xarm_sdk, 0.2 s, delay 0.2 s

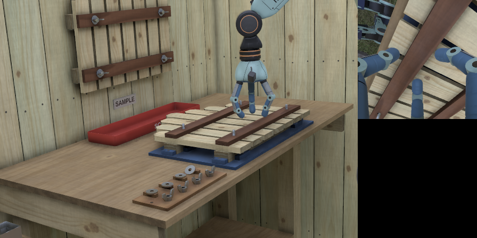R 320 121 109, -2 0 -100, 99 -13 -2, 57, tips 0 -37 147, 31 18 147, -31 18 147. Base. Camera -213 1529 467, 47 -85 -24, -88 -47 -6
arm.set_servo_cartesian([320.3, 121.4, 109.4, -178.6, -0.1, 82.3])
arm.set_gripper_position(338)
arm.move_thumb(0.0, -36.6, 146.9)
arm.move_index(31.1, 18.2, 146.5)
arm.move_middle(-31.3, 18.1, 146.8)
base.move(0.0, 0.0, 0.0)

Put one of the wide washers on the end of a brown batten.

arm.set_servo_cartesian([320.5, 121.6, 109.4, -178.6, -0.1, 82.3])
arm.set_gripper_position(334)
arm.move_thumb(0.0, -37.1, 146.9)
arm.move_index(30.9, 18.3, 146.7)
arm.move_middle(-31.2, 17.9, 146.9)
base.move(-2.1, 56.5, 0.0)
